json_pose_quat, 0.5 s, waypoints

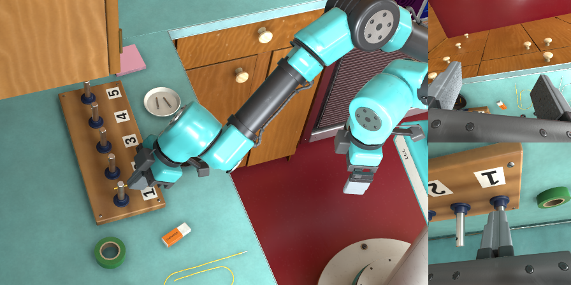R 846 -58 73, 57 9 -81, -15 99 0, 0. L 447 39 206, 0 0 -100, 22 98 0, 94. Camera 934 669 1301, -18 -54 -82, -98 19 8
{"right": {"position": [0.846, -0.058, 0.073], "rotation": [0.304, -0.073, 0.950, 0.022], "gripper": 0.000}, "left": {"position": [0.447, 0.039, 0.206], "rotation": [0.000, -0.108, -0.994, 0.000], "gripper": 0.094}}

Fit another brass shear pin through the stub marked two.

{"right": {"position": [0.821, -0.069, 0.071], "rotation": [0.306, -0.060, 0.950, 0.019], "gripper": 0.015}}
